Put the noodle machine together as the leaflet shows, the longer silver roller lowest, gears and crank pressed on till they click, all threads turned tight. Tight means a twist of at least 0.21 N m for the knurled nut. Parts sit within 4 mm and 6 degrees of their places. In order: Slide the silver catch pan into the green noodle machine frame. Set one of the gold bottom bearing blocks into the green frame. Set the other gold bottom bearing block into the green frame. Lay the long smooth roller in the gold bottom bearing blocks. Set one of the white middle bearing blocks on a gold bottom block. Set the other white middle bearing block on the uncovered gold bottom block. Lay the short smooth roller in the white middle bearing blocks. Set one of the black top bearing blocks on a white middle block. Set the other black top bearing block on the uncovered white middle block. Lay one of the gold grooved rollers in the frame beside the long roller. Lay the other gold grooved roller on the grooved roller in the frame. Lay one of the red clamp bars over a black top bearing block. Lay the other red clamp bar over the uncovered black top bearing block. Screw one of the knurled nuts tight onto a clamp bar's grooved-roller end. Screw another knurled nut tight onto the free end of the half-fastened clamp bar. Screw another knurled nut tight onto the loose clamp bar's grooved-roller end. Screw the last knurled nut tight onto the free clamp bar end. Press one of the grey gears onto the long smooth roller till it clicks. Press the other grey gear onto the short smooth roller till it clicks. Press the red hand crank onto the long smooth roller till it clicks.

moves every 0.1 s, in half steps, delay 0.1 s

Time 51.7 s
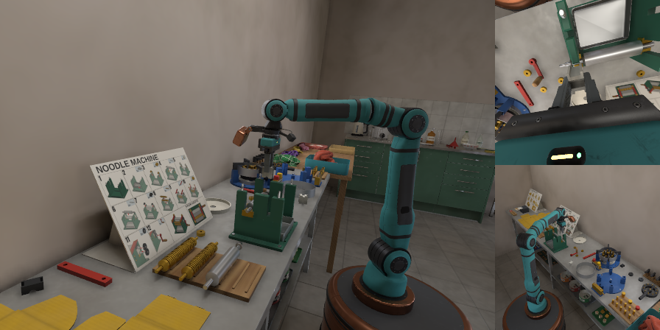C512 R526562521500600500463499407025

R502522499
R502528499
R503544501
R504558500
R503566501
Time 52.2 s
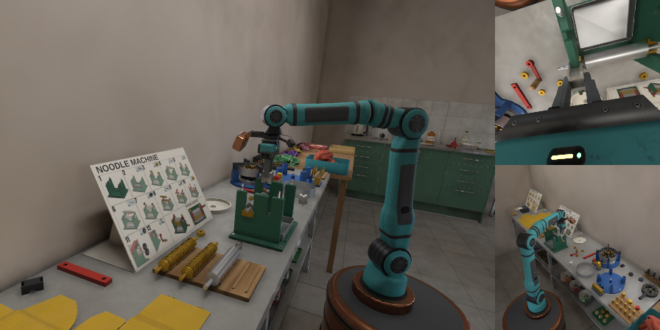C512 R526570521500600500463499407025

R503562501
R503550501
R503534501
R503518501
hold
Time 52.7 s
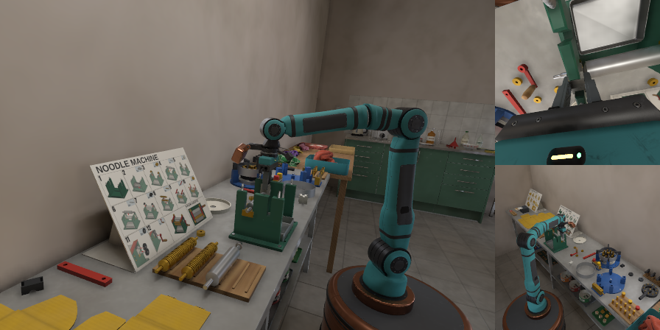C512 R526580521500600500463500407025

hold
hold
R503498501500500500510
R503498501500500500508
hold
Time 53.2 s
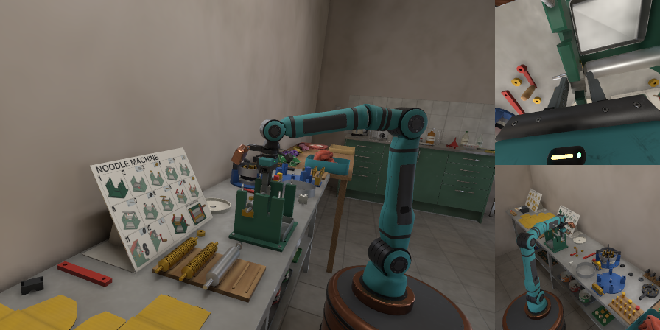C512 R526580521500600500463500407034

hold
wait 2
R501474502
R503450501
R504422505
R512410512
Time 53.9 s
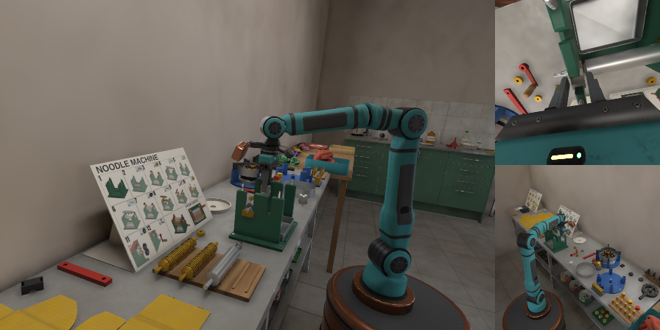C512 R526574521500600500463500407033

R532418536500496500500
R555440563500494500513
R584470594500490500500
R603496616500488500500
R613518627500484500500
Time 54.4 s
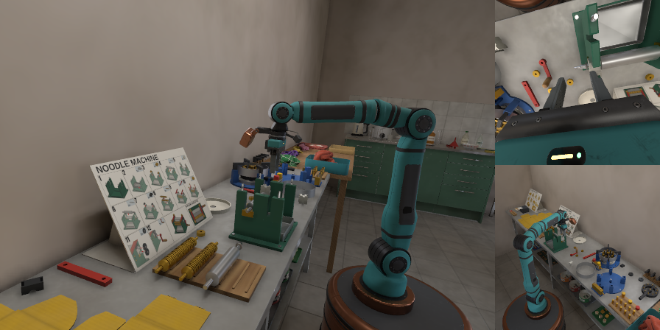C512 R537564535500600499468499405046

R614532630502482499500
R614542630502482499500
R614550630503482501500
R613558629503482501500
R610564626502482499500
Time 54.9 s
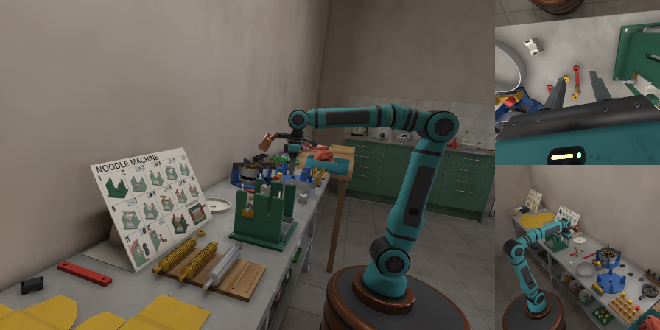C512 R560572561499600499480499402046

R601574617502484499500
R591582604502486499500
R571580578502490499500
R547568551502494499500
R525550526
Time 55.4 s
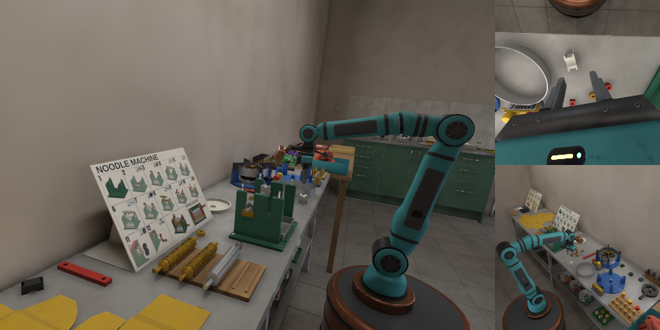C512 R577588581500600499489499401046

R510532513
hold
R503506501
hold
hold
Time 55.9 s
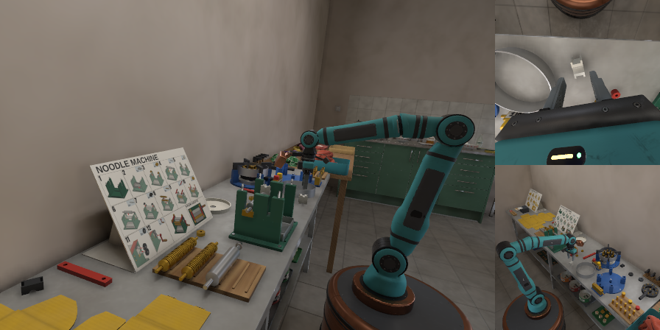C512 R578592583500600500489500401046

hold
hold
hold
R501498497
hold
hold
R501498497
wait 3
R502518499
R501536497
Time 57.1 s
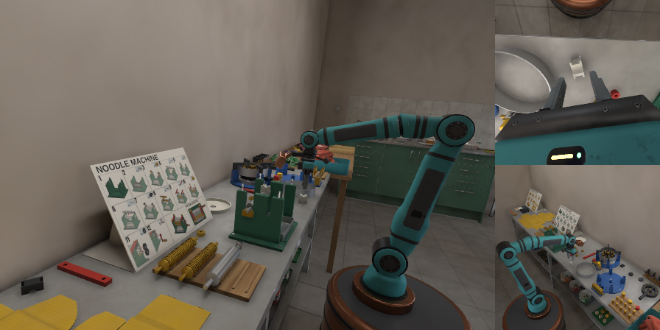C512 R578593582500600500489500401046

R501556497
R501564497
R502558499
R502548499
R502528499
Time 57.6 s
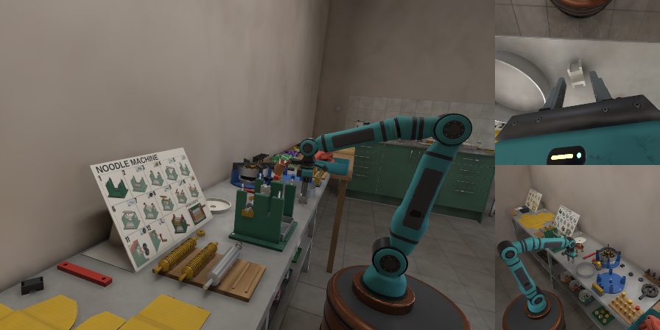C512 R578604582500600500489500401046

hold
hold
R502498499500500500460
R500498500500500500460
R500498500500500500460
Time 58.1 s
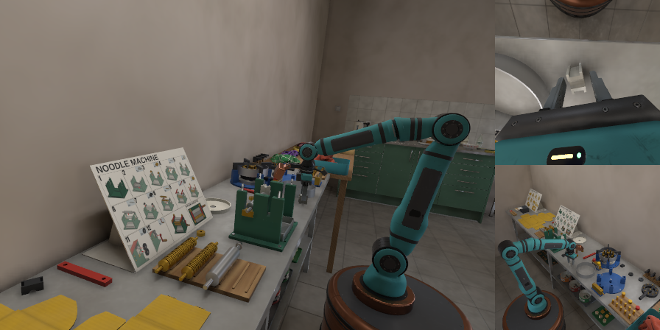C512 R578607582500600500489500401033

R502498499501500502475
R502498499
hold
R502498499500500500500
hold
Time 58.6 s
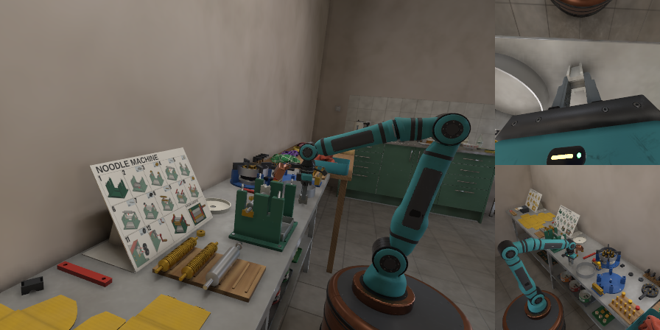C512 R578607582500600500489500401025

hold
R499478498
R496452491
R479418468500502500500
R463394442500504500500
R444386416500506500500
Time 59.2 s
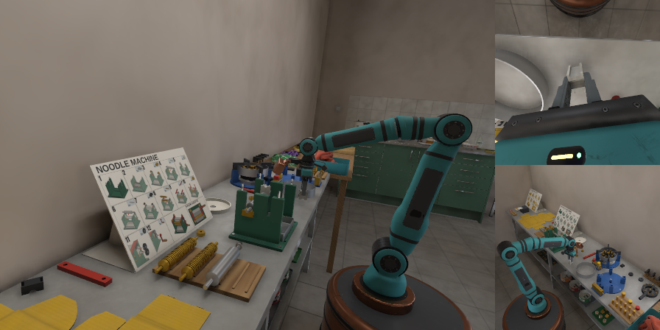C512 R575596578500600500488500401025

R433388396500508500500
R425396384498510501500
R420404376498510501500
R417412371498510501500
R414418368498510501500
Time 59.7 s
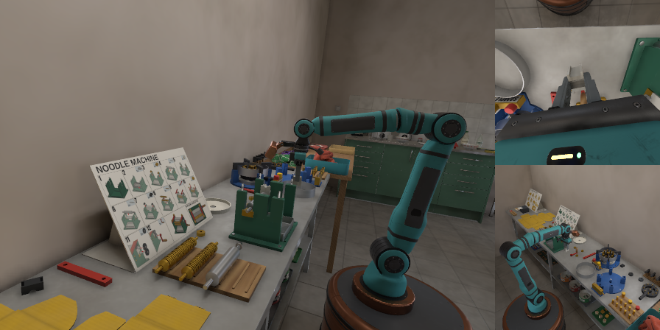C512 R560575555500600501482501402025

R413422366498510501500
R411426367498512501500
R412430364498512501500
R411432362498512501500
R410436361498510501500
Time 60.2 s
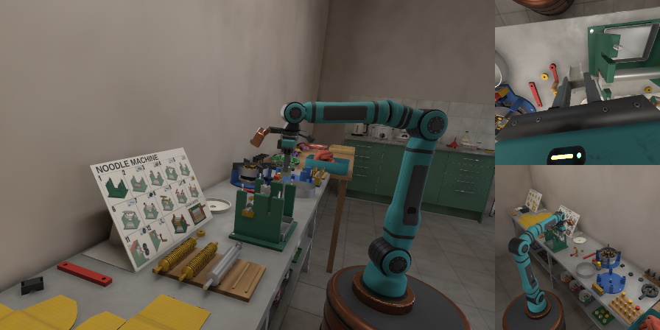C512 R541560527499600501474501403025

R408440361497510499500
R406448360498510501500
R405456359498510501500
R406472356498510501500
R408490360498508501500
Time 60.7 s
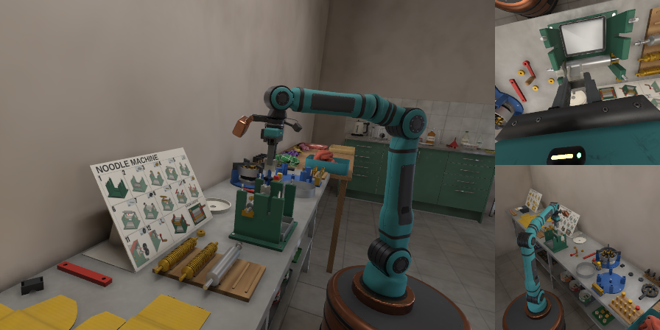C512 R522550498499600500467500405025

R420520376498508501500
R435544400
R458558436
R476558462498502501500
R491546484
